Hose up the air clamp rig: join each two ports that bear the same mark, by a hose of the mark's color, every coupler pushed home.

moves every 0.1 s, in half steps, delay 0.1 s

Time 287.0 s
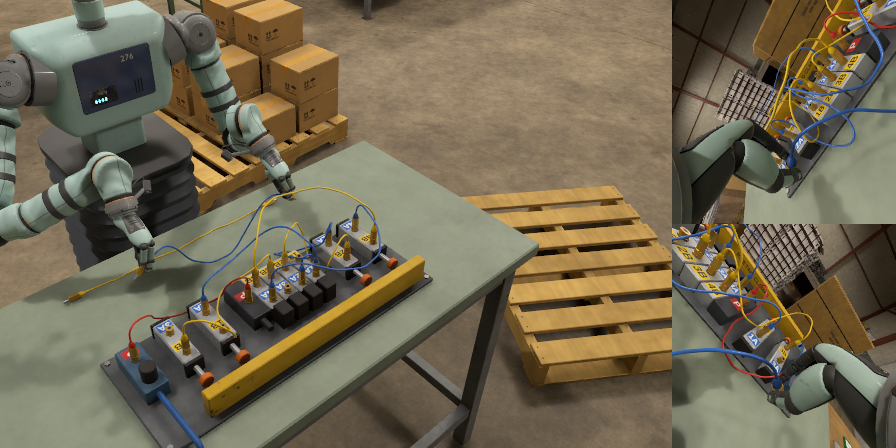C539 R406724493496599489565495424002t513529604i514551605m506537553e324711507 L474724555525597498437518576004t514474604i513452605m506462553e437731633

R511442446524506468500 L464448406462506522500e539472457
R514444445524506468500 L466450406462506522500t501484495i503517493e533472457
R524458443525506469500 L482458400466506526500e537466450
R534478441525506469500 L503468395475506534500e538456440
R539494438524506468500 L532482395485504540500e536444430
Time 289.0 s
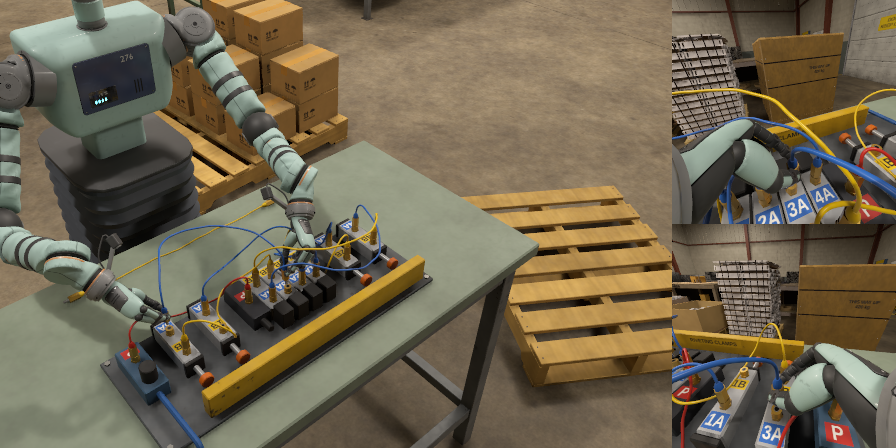C539 R421730465560572536552499415002t513529604i513550605m506538553e325717513 L480730497454577455431500572004t511474604i518453606m506462553e456706602

hold
hold
hold
Rt500515495
hold
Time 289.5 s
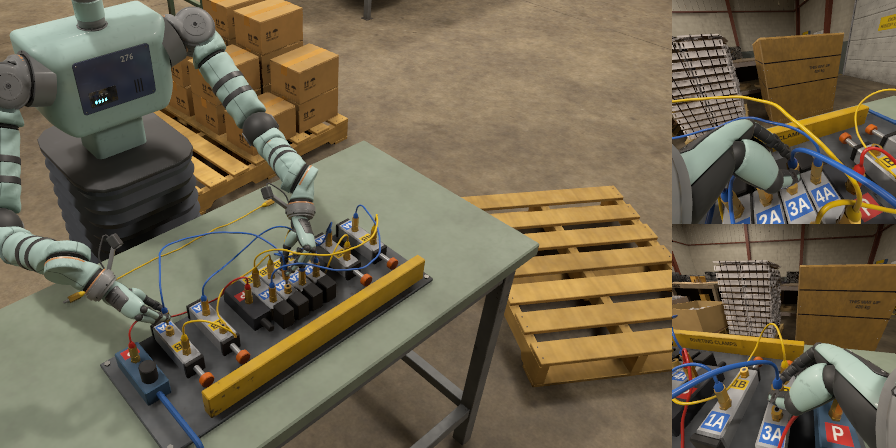C539 R421730465560572536552499415002t513529604i513550605m506538553e325717513 L480730498454577456431500572004t511474604i518453606m506462553e456707603

hold
L500498503499500501500
hold
L497496503
L497496503
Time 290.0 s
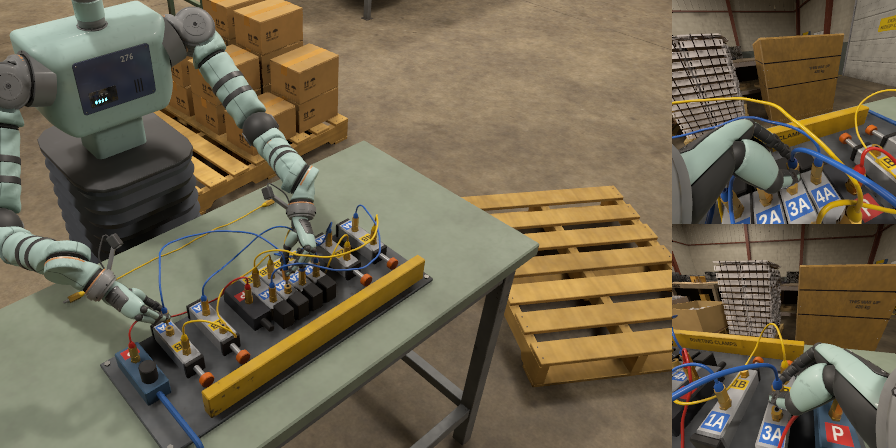C539 R421730465560572536552499415002t512529604i513550605m506538553e325717513 L480730498454577455430500572004t511474604i518453606m506462553e456707603

R500500503503500500500 L501498501510500504500
R500504503 L504502498520500507500
R500504503501500501500 L504504496525500509500
R500506503t502516494i502486495 L504504498525500509500
R500508503 L501504501517500505500
